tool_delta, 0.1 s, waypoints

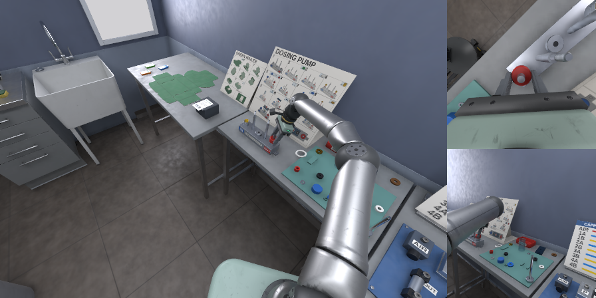R 263 649 666, -27 96 0, -3 -1 100, 41. Base. Camera 729, 0 74 67, 100 0 0

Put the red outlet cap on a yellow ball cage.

R500500501500500502495 B500500500
